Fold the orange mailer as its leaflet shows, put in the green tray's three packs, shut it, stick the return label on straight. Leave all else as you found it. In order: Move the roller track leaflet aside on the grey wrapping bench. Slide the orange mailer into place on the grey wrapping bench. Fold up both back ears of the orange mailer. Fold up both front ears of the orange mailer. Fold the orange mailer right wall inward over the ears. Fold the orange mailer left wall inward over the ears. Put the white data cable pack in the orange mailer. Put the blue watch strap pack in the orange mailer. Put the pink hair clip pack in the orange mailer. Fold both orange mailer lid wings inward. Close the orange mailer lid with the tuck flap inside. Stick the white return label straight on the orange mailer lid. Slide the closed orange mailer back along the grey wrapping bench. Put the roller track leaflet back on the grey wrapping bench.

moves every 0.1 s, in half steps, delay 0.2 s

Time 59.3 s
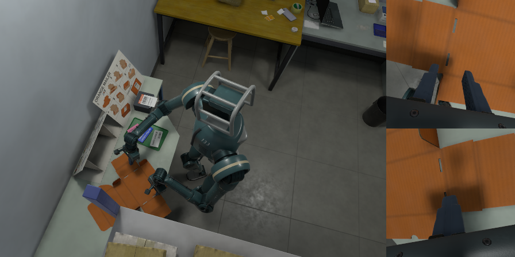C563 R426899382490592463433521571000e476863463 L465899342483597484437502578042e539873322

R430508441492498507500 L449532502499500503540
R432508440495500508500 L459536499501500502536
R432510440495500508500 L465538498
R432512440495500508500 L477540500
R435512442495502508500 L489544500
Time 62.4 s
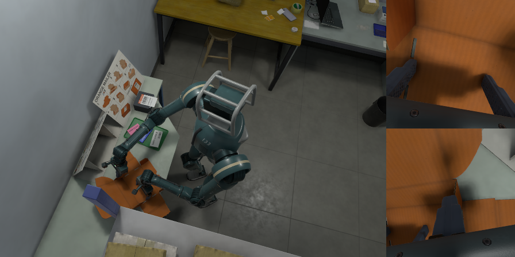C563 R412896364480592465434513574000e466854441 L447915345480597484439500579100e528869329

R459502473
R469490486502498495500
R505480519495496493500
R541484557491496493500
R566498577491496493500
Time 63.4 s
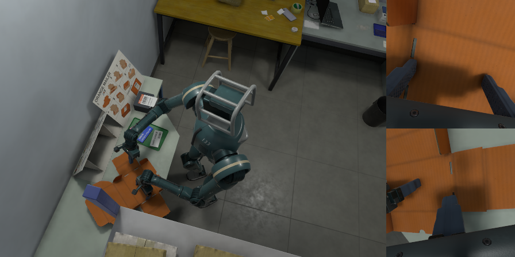C563 R431893386490590459432524569000e475861466 L447915345480597484438500579100e528869329

R587524552504502500500
R549544522512506508500
R508558493518508514500
R486542482514506509500
R480516482
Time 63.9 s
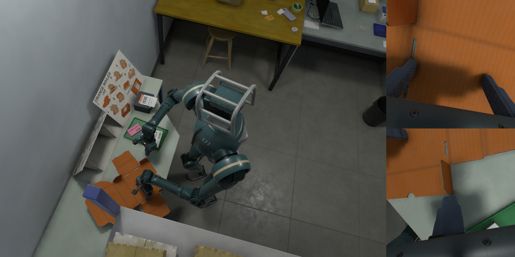C563 R451900398486592464433518572000e491864485 L447915345480597484438500579100e528869329

R476496482
R469488475
R460486468
R454486464
R451492461
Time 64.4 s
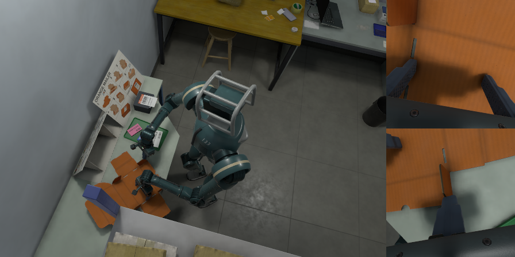C563 R445900392482593468434513574000e486866475 L447915344480596483436500577100e527869329

R451500461
R452510465
R455516468
R459526473
R466532479 L508526499
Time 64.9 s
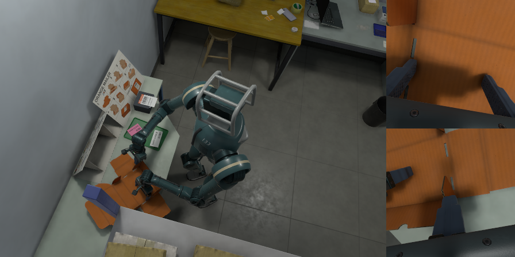C563 R435898383482593468434513574000e480864466 L446915344480596483436500577100e527869329

R479528491 L503494503499504498500e499500492
L499456509497504503476e494496490
R501516504 L498418505491502514500
L511410500486502518500
L528428483483500522500
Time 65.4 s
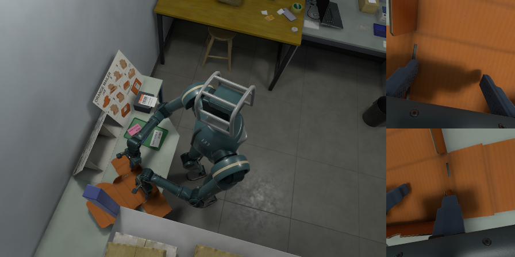C563 R429901379482593467434513574000e477864460 L446906345475595480437500577085e527869327

L541446467481500522500
R501512504501500497500 L551476450484500519500
L552500441489500515500
L534506459493500509500
hold
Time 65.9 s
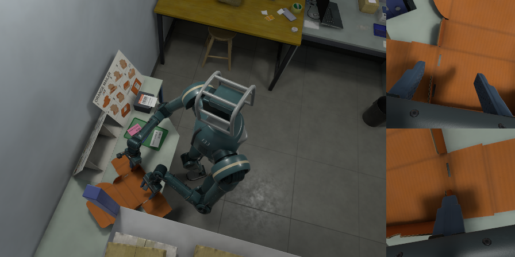C563 R429901379482593467434513574000e477864460 L456894337460585467437500578076e537871320

hold
hold
hold
hold
L492534495498498501500
L485566489497498503500e512502498
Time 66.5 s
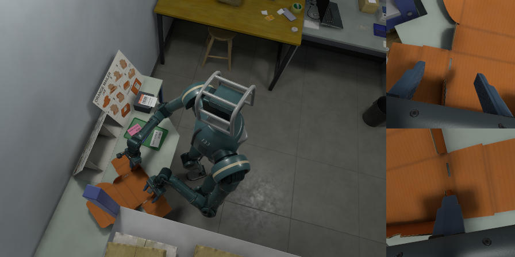C563 R429901379482593467434513574000e477864460 L459894334457584465437500578076e543872316

L482578488496498506500e515504499
L485574489496498506500e512504504
L492558495497502503500
L496542495499504503500
L499536496499504503500
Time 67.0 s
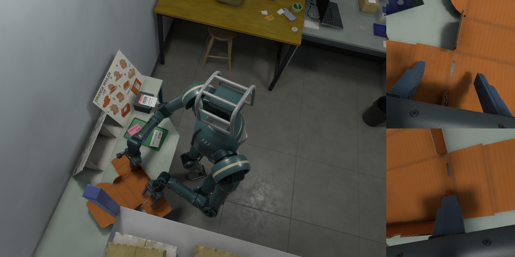C563 R429901379482593467434513574000e477864460 L456911331455581462436500577076e545872316

R500506500 L499532498499504503500
R490480491505500507500 L504536499
R475454473507500512500
R447456452502500512500 L504536499
R427480438
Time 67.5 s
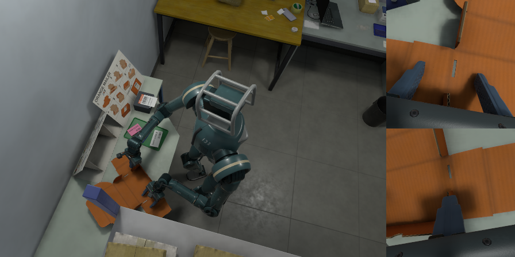C563 R428897378478593469434509574000e476863459 L455914330451578461438500578076e547873316

R418494433497500503500
R420498430497500503500
R424508435499500503500
R432524440501502504500
R449554457506504504500
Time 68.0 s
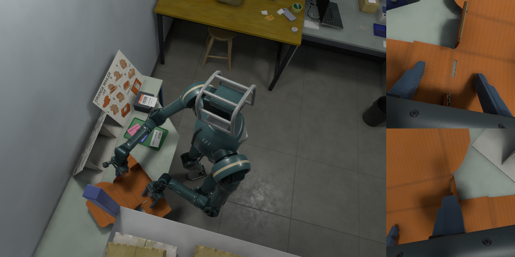C563 R409892361473591469433506574000e467855441 L455914330451578461438500578076e547873316

R471572475508504505500
R491556493507504502500
R503524503504502499500
R508506510503500497500
R511500513503500497500
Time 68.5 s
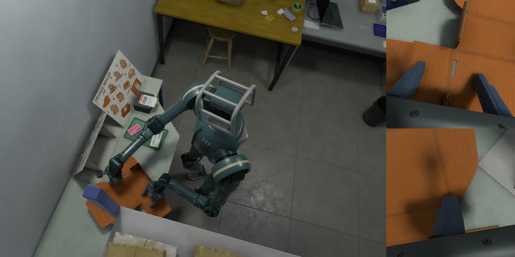C563 R400904354470592475436500576000e466847424 L455914330451578461438500578076e547873316

R517494515504500494500
R522490517506500493500
R523488521504500494500
R526492522
R526498524
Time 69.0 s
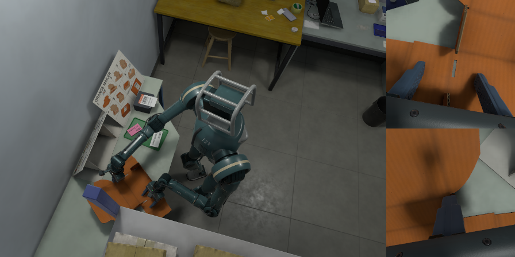C563 R405901358473593477435500576000e466850429 L455914331451578462438500579076e547873316

R526504524e505518536
R526512522
R526516522 L505534496
R523520521 L505524496
R518524519 L505512496
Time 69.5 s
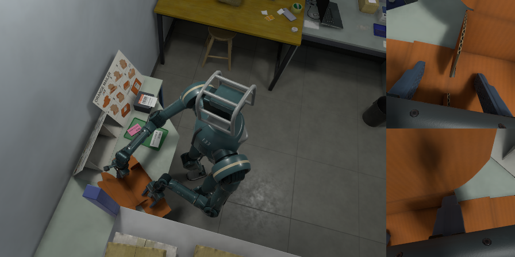C563 R412898363473593477435500576000e467854438 L455914331451578462439500579076e547873316

R511524513 L505510496
hold
hold
hold
R509524512
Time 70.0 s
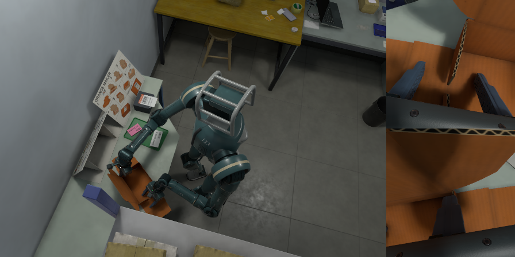C563 R415899366473593477435500576000e469857442 L455914331451579463439500579075e547873316

R515526516
R509524513
hold
hold
R498518505 L503512497
